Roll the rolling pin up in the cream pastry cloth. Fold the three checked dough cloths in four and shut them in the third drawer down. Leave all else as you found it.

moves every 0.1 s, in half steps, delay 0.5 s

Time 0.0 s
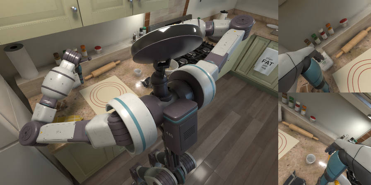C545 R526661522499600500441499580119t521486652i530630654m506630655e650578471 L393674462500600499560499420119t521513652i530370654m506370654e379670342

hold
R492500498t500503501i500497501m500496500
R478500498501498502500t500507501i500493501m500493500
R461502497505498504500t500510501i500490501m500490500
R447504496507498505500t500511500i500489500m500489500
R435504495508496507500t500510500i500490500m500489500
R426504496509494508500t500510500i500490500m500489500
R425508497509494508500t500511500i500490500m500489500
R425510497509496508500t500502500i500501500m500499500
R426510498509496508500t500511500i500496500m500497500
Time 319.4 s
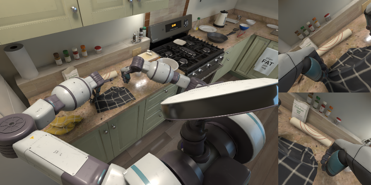C545 R479695479501600500440500580000t520550651i531564654m505564654e605670441 L428696439500600499559499420000t519452654i530441654m505440653e399618313

R470500496500466500500
R472500495501466502500
R472500495499466503500t500501500i499500500
R472502495498466501500 L500500500
R470502496498466501500e477490504
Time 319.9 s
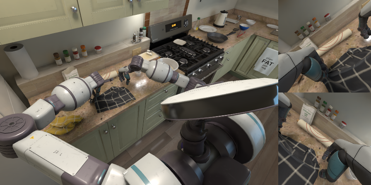C545 R475695479501600500429501570046t520523653i531589656m505590655e604670441 L428696439500600499559499420000t519452654i530441654m505440653e399618313

R470504496498466501500i500499500
R472502495501466502500
R472504495501466502500
R472502495498466501500
R472502495498466501500
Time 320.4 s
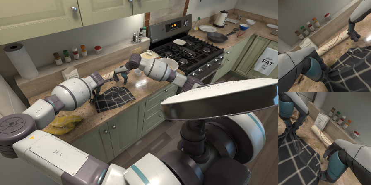C545 R466695478501600500409501542052t521522653i530595655m506594654e597668442 L428696439500600499559499420000t519452654i530441654m505440653e399617313

R469506494500466500500
R468510495500466500500
R467516494500466500500
R471522493500466500500
R478528494500470500500
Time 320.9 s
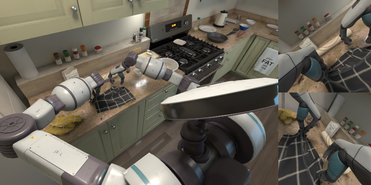C545 R459696476500600500401500512052t521522653i530594655m506594654e589667442 L428696439500600499559499420000t519452654i530441654m505440653e399617313

R485532497500476500500
R495538498500484500500
R499544498
R501542502
R500536500e502508496
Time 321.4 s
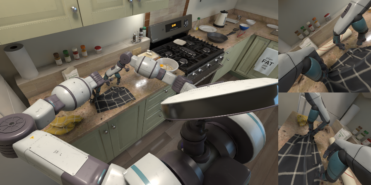C545 R451700475500600500402500480052t521522653i530594655m506594654e577668441 L427696439500600499559499420000t519452654i530441654m505440653e399617313

R500522500e503502501
hold
hold
hold
hold
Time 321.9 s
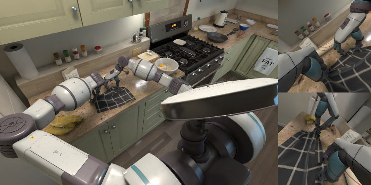C545 R450709474500600500404500471052t521522653i530594655m506594654e574671439 L428696439500600499559499420000t519452654i530441654m505440653e399617313

Ri500499500
Rt500503500i500496500m500496500
Rt500505500i500495500m500495500
Ri500495500m500495500
Rt500504500i500494500m500495500
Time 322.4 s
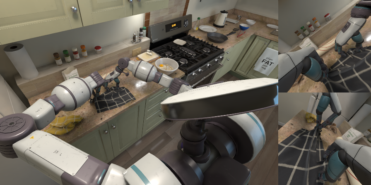C545 R450711474500600500404500471052t521522653i530594655m506594654e575671439 L428696439500600499559499420000t519452654i530441654m505440653e399617313

Rt500503500i500494500m500495500
Rt500503500i500494500m500495500
Rt500503500i500494500m500495500
Rt500503500i500494500m500495500
Rt500504500i500494500m500495500
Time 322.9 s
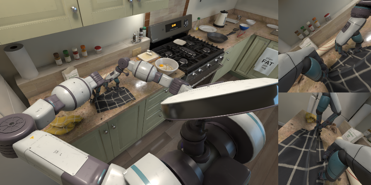C545 R450712474500600500404500471043t521526653i530589655m506590654e575671439 L428696439500600499559499420000t519452654i530441654m505440653e399617313

Rt500504500i500494500m500495500
Rt500504500i500494500m500495500
Rt500504500i500494500m500495500
Rt500504500i500494500m500495500
Rt500504500i500494500m500495500
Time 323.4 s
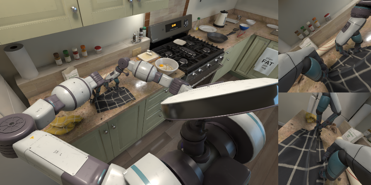C545 R450712474500600500404500471030t521530653i530579655m506581654e575671439 L428696439500600499559499420000t519452654i530441654m505440653e399617313

Rt500505500i500494500m500495500
Rt500505500i500493500m500495500
Rt500505500i500493499m500495500
Rt500505500i500494499m500495500
Rt500505500m500494500
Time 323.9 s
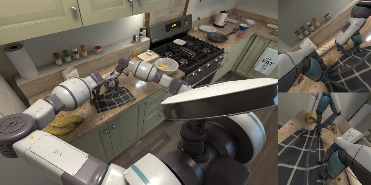C545 R450712474500600500404500471017t522535653i530571655m506575655e575671439 L428696439500600499559499420000t519452654i530441654m505440653e399617313

Rt500506500m500494500
Rt500505499m500495499
Rt501517495i500489496m500495497
Rt503530489i499481492m501492495
Rt504538484i498475488m501489494
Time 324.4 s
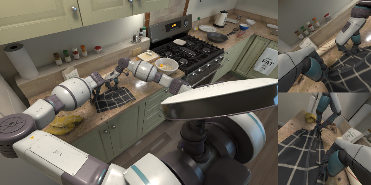C545 R450712474500600500404500471003t522541654i530563655m506567655e575671439 L428696439500600499559499420000t519452654i530441654m505440653e399617313

hold
hold
hold
Rt504537484
hold
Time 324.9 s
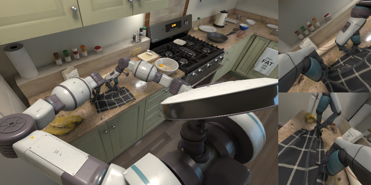C545 R450712474500600500404500471000t521543654i529563655m505562654e575671439 L428696439500600499559499420000t519452654i530441654m505440653e399617313

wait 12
R501494502500502500500
R503486505500506500500
R505478509500508500500
R507476512500510500500
R508474514500512500500
R508474518500514500500
R509480520500516500500
R510488522500516500500
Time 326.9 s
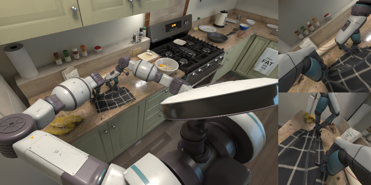C545 R450709475500600500403500475000t522544654i530563655m505561654e576670440 L428696439500600499559499420000t519452654i530441654m505440653e399617313

R510494522501518497500
R508498523500522496500
R508500526500522496500
R509502527500522496500
R508504530501522493500
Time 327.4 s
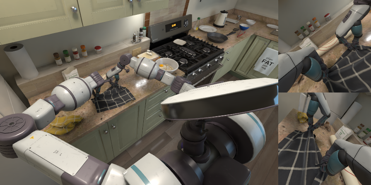C545 R452704480500600500401500487000t522544654i530563655m505561654e579668441 L428696439500600499559499420000t519452654i530441654m505440653e399618313

R508508530501522493500
R507510528502522495500
R508510526500520496500
R506508522501514497500
R505508518501510497500
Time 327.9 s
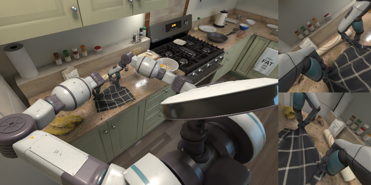C545 R455704487505600499400505507000t522544654i530563655m505561654e580666442 L428696439500600499559499420000t519452654i530441654m505440653e399617313

R503506510
R501502502502502499500
hold
R500500500
hold
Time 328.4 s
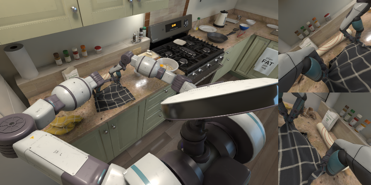C545 R456706493508600498403508521000t522544654i530563655m505561654e579665442 L428696439500600499559499420000t519452654i530441654m505439653e399617313

hold
R502502503 L502502503
R507504508499500498500 L506504506
R510504513 L510508510
R512504516498500497500 L514510513
R514506520500500496500 L516512516501498502500e509502520
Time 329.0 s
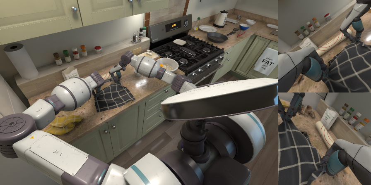C545 R457706493509600498403509523000t522544654i530563655m505561654e579665442 L428696439500600499559499420000t519452654i530441654m505439653e399617313

R515508522500500496500 L514512517e509500520
R515506522 L514512517e508504518
R514506520501500497500 L515512514502500499500e507506517
R511502515501500497500 L512508509
R508502509 L508506507
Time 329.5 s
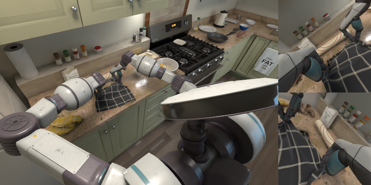C545 R459707497511599497403511523000t522544654i530563655m505561654e578665442 L430698441500600499560500420000t519452654i530441654m505439653e400619316

R506502506499500498500
hold
hold
hold
R501500502
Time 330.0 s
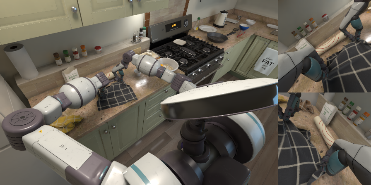C545 R462709501513599497404513523000t522544654i530563655m505561654e578664442 L433700445500600500560500420000t519452654i530441654m505439653e402619320

R501500506t503524491i499488495m501501498
R503498510t500498498i500514501m501514500e499490503
R504498511t500479500i499530500m501528502
R507498512t499474501i499530499m501524501
R506500510t500478501i499523498m500518500
R504496511500502500500t500492500i500508499m500510499
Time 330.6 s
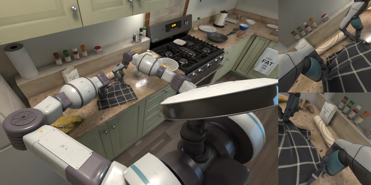C545 R463709502514599497404514523000t522544654i531563655m505562654e577664442 L434701445500600501560501420000t519452654i530441654m505439653e402620321

R503494510500504500500
R504494507500506500500m500503500
R504492507500506500500i500499500
R504490507500506500500
R503490505500506500500
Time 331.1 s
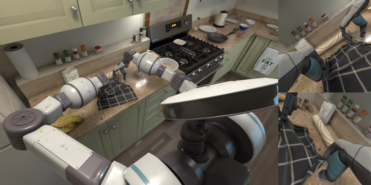C545 R464708505514599496404514523052t521521653i530595654m506591654e577662443 L434701445500600501560501420000t519452654i530441654m505439653e402620321

R502492503500506500500
R499492503
R499492503502504499500
R501494502
R502496499
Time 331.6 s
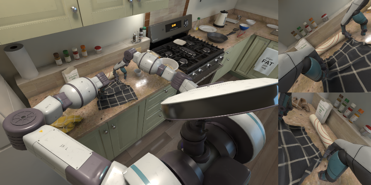C545 R465706507513599495405514528053t521521653i530594654m506594654e578661443 L434701445500600501560501420000t519452654i530441654m505439653e402620321

hold
R500500500
hold
hold
R500492496499504503500
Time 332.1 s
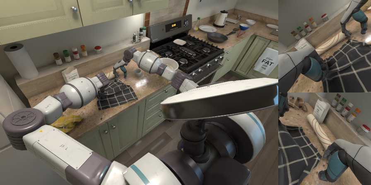C545 R465705507514599496406514531053t521521653i530594654m506594654e578660443 L434701445500600501560501420000t519452654i530441654m505439653e402620321

R502482492500508504500
R508472486502514503500
R510466481503520505500
R511464475504522507500
R513470470504524507500
R514480467504526507500
R514490464503526505500e544506500
